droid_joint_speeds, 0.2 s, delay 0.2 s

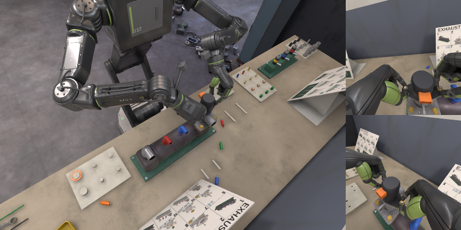R joints 70 38 -66 99 74 -59 42, 522 -42 212, -18 41 -90, 92 40 -1, 2, tips 15 35 124, 16 60 125, 7 44 67, -10 41 60, -21 40 54. L joints 64 32 -64 116 35 -90 100, 520 58 212, 17 -40 -90, -92 -38 0, 1, tips 16 -35 124, 16 -59 125, 7 -44 71, -10 -40 63, -21 -39 57. Torso joints 443. Base. Camera 769 -378 821, -40 35 -85, 58 81 6

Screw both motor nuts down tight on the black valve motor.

[-0.04, -0.37, -0.09, 0.39, -1.15, -1.23, 1.93, 1.00, 0.000, 0.005, -0.003, 0.000, -0.013, -0.002, 0.000, 0.000, 0.000, 0.000, 0.000, 0.000, 0.000, 0.000, 0.000, 0.12, 0.14, 0.06, -0.68, 1.53, 0.82, -2.30, 1.00, 0.000, 0.000, 0.000, 0.000, 0.000, 0.000, 0.000, -0.001, -0.007, 0.000, 0.001, -0.006, -0.004, -0.001, -0.005, 0.000, 0.000, 0.000, 0.00]
